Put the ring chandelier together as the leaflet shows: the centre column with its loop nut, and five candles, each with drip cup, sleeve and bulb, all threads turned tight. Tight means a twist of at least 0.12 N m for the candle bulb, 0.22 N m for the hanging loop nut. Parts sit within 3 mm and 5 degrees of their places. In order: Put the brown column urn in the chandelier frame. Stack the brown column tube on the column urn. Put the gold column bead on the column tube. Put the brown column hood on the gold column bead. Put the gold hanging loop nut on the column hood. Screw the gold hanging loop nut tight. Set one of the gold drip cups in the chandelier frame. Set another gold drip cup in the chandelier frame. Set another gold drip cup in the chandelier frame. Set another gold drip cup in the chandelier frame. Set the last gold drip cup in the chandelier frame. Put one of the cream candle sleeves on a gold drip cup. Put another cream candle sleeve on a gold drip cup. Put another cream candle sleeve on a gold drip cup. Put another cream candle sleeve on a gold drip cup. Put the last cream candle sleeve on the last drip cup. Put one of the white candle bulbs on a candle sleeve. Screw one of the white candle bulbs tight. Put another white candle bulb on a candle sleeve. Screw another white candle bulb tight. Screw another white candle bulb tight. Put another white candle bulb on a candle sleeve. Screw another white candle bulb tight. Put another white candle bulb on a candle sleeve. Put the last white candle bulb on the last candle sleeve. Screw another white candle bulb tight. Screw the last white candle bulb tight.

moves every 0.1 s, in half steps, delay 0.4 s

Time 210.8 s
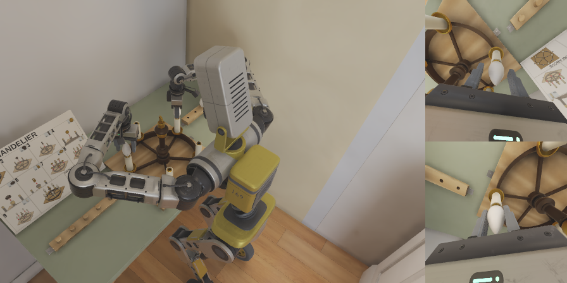C548 R474746509500600500493500400033e540694538 L429741447500600500400500501053e418694376

R498500500500608502500e502488498 L493508402498430498500
R500500500500608502500 L488506397498436500500
R500500500500608500500 L486504395500440500500
R500500500500608502500 L486502395500440500500
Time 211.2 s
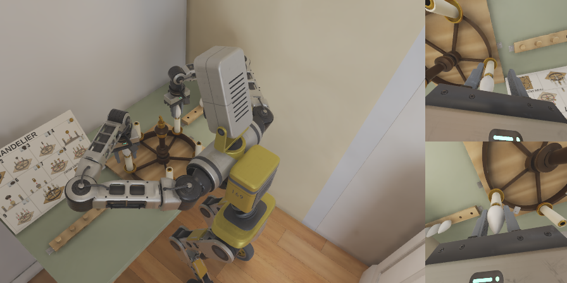C548 R474746509500600500422500437033e540693538 L431743435500600501414500449053e419695364

R500500500500608502500e502484496 L484502397498438498500
R500500500500608502500 L481504403498432498500
R500500500500608502500 L480506413498428500500
R500500500500608502500 L479508427498430500500
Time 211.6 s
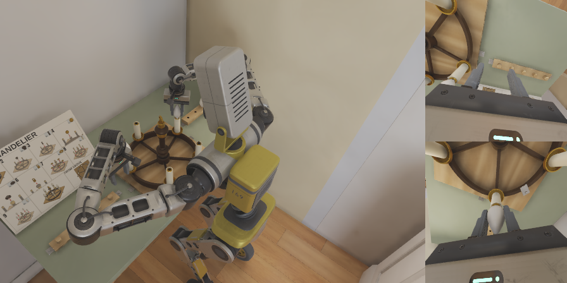C548 R474747509501600500401501514033e540691538 L429744412500600501449501414053e428700340

R500500500500608500500 L482506447500440500500
R500500500500608500500e500486496 L486504467498456500500
R500500500500608500500 L491504483498474500500
R500500500500608500500 L497502492500490500500
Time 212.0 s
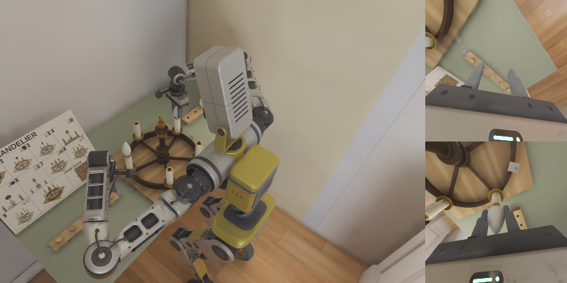C548 R474747509500600500443500582033e541688537 L425745391500600500498500400053e443706323

R500500500500608500500e500484494 L500500498500498500500
R500500500500608500500
R500500500500608500500
R500500500500608500500
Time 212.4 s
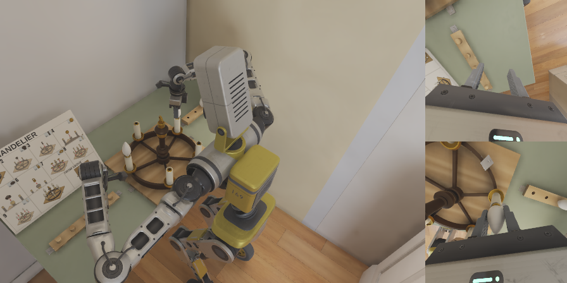C548 R474747509500600500522500598033e541686537 L422746383500600500533500406053e449708318

R500500500500608500500e500482494
R500500500500608500500
R500500500500608500500
R500500500500608500500
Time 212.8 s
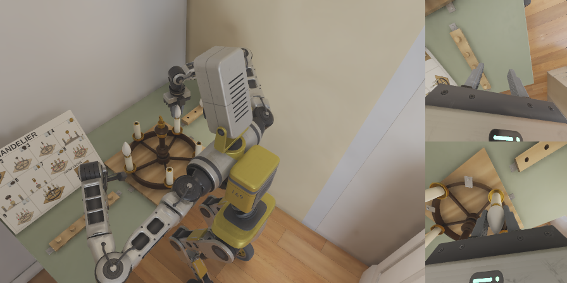C548 R474747509500600500587500550033e541683536 L422747382500600500534500406053e449709318

R500500500500594500500e499484492
R500500500500562500500
R498500500500540500500
R498500500500532500500
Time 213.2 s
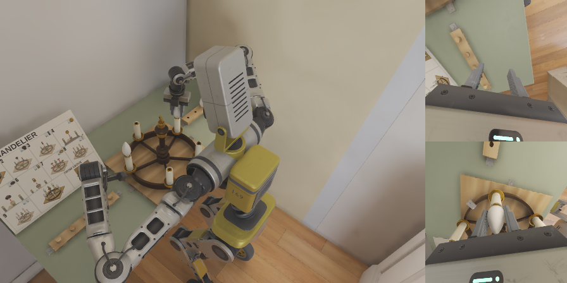C548 R474747509500600500596500470033e541680534 L422746382500600500534500406053e449708318

R498500500500532502500
R500500498500532502500e499482492
R500502496498530500500e491438465
R500502496498530500500e483402433
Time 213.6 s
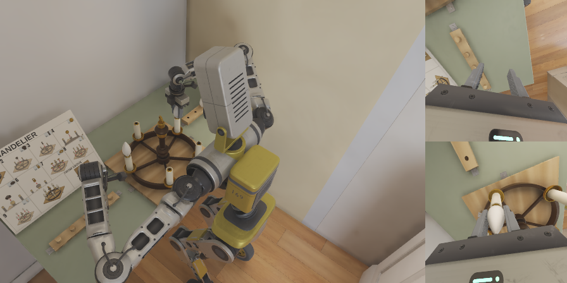C548 R474747509500600500568500426033e541677533 L422746382500600500534500406053e449709318

R500502498500534500500e478404421
R500502500500528500500e482440441
hold
hold
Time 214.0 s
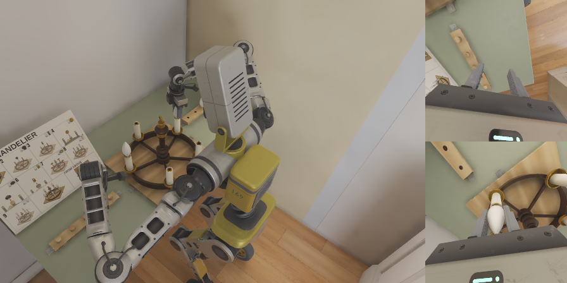C548 R474747509500600500549500413033e540671530 L422746383500600500534500406053e449708318

R498500500500504500523
hold
hold
hold
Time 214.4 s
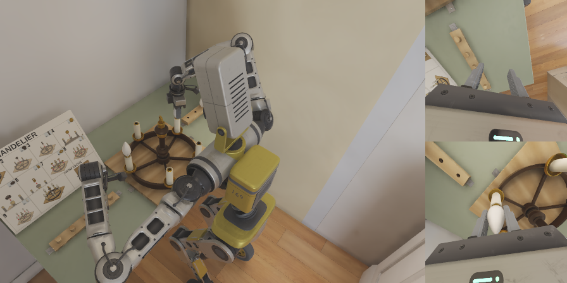C548 R474747509500600500534500406033e538657518 L422747382500600500534500406053e449708318

hold
R502484500
R504458504500498500500
R524452522500490500500
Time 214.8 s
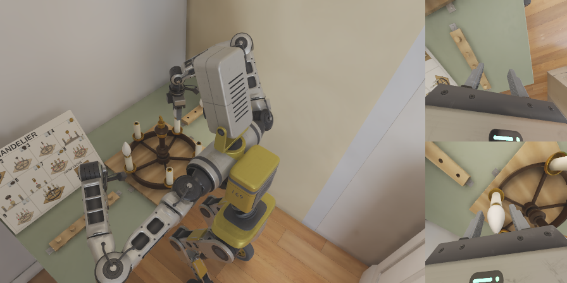C548 R474747509499600500533500405056e537657518 L422747382500600500534500406053e449708318

R552468550500478498500e571514533
R564490574500472498500e582546558
R556508586500474500500e579570566
R549520591502480500500e567582559
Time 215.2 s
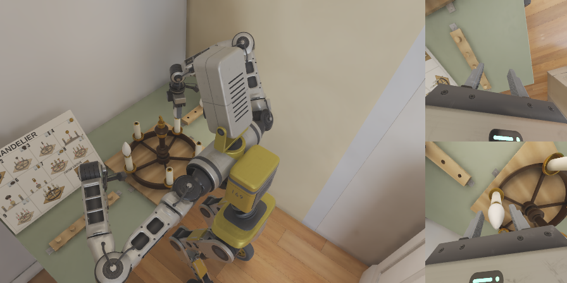C548 R475743510499600500533500406056e539656518 L422747382500600500534500406053e449708318

R543526593502484500500e556586548
R541530595500486500500e547582537
R539530595500486498500e538574527
R539532593502486498500e532568520
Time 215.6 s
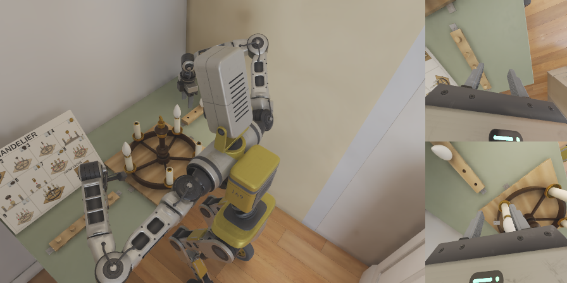C548 R486739524499600499549500413056e556665529 L422746382500600500534500406053e449708318

R537534594502486500500e523552512
R535540588502488500500
R528544578502490500500
R520544555500492500500
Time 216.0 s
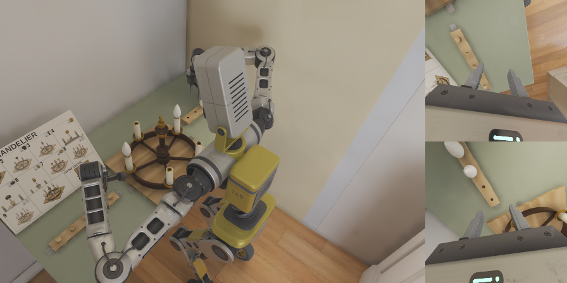C548 R496745545500600499559500420056e567683537 L422746382500600500534500406053e449708318

R508540523
R500526504
R498512500
hold
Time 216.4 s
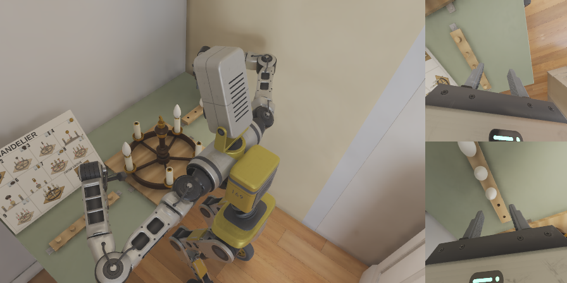C548 R503754564500600500567500425056e570692539 L422746382500600500534500406053e449708318

hold
R498504498
R498522498
R500542500
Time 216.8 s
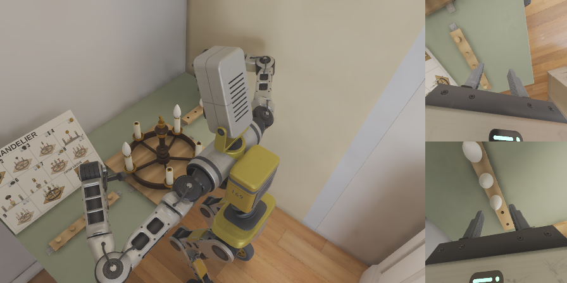C548 R504760568500600500568500427056e570694540 L422746382500600500534500406053e449708318

R500560500
R498570500e492528505
R498560500e492528505
R498540500
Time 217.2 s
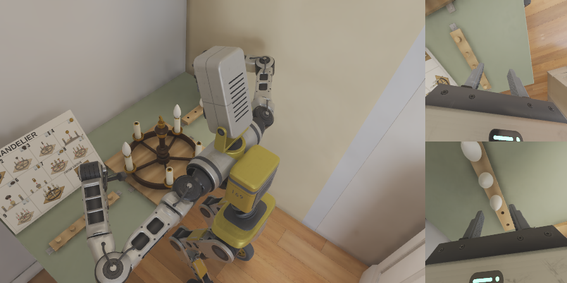C548 R504762567500600500568500427056e570695540 L422746382500600500534500406053e449708318

R500520500
hold
hold
hold
